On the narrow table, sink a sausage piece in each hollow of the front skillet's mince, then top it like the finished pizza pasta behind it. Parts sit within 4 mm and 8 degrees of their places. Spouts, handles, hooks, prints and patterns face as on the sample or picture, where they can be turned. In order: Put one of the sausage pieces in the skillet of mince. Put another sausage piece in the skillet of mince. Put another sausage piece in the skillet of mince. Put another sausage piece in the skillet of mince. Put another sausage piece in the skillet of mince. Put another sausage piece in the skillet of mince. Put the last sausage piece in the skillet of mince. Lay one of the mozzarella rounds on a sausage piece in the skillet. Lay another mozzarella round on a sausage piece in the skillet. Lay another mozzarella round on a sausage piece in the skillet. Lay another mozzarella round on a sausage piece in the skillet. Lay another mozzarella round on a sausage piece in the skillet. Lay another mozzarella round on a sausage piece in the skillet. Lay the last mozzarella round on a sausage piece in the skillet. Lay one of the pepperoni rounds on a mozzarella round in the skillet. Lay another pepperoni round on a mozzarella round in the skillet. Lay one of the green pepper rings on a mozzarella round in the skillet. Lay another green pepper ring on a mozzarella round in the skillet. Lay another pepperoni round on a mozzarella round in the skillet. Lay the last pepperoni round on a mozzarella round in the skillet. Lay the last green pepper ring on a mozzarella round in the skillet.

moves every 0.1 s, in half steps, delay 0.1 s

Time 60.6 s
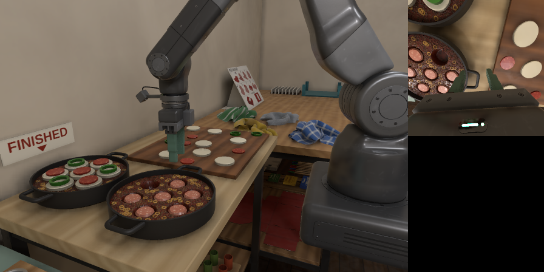C517 R481561418500600499522501598049e528428392

R493500602
R492500600
R492498600
R492498600
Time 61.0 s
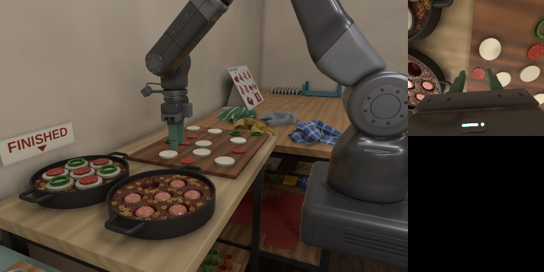C517 R479561441500600499522501598049e525432404

R492498600
R492500600
R492500600
R491498599
